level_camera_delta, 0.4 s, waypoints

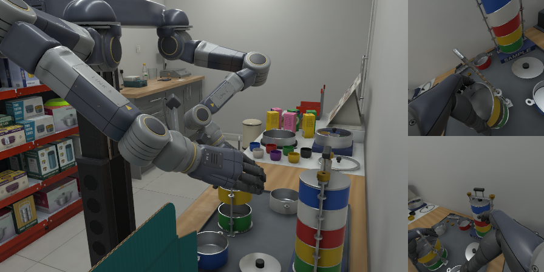R 49 288 657, 20 70 68, 98 -9 -20, 96, tips 15 -17 120, 21 112 122, 4 112 123, -12 112 118, -29 110 99. L 85 434 914, 0 100 -4, -99 0 13, 96, tips 15 13 123, 21 -103 125, 4 -101 126, -13 -98 122, -28 -94 107. Base. Camera 575, -1 29 96, 100 2 0

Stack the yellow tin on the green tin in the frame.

R500500500t500500499m500499499r500500500l500500500 L500539501500500500489t499466505i497515503m502518500r501505501l501499500 B500500500
